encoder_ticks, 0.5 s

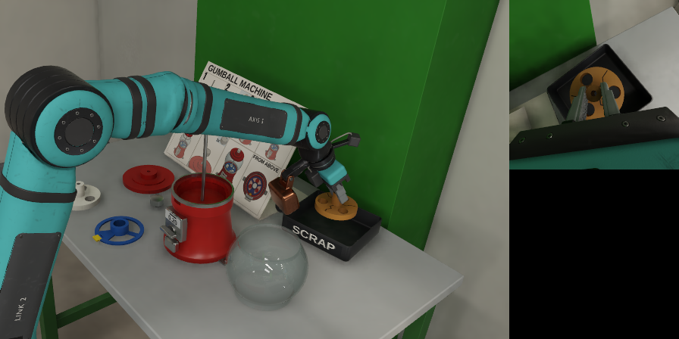R joints -11 14 96 -13 38 -158, 891 132 111, 54 -3 -84, -5 -100 0, 23. Camera 101 -700 776, 48 73 -48, 86 -50 9
1922,2207,3138,1905,2486,248,23

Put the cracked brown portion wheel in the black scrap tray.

1920,2213,3156,1899,2465,257,14
